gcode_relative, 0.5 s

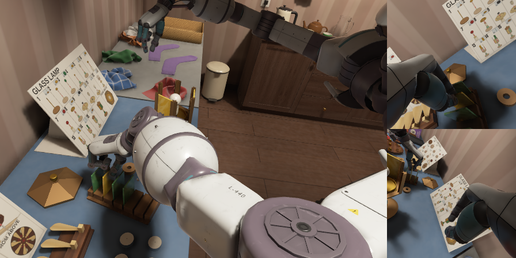R 802 -438 1069, 7 7 -100, 66 75 10, 3, tips 21 41 153, 24 75 155, 9 54 93. L 823 63 874, 8 -2 -100, -99 9 -8, 0, tips 21 -45 154, 25 -63 155, 9 -55 91. Base. Camera 618 588 1481, -4 -79 -61, -99 -6 14

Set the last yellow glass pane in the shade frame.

T1 G91 G1 X0.0 Y0.0 Z0.0 A0.0 B0.0 C0.0 S3.7
T2 G91 G1 X-11.1 Y-26.5 Z94.1 A-0.1 B-0.2 C-6.7 S0.0
T2 M100 (thumb) 0.5 -3.5 -1.0
T2 M100 (index) 0.6 2.1 -0.7
T2 M100 (middle) 0.0 -0.2 -4.9
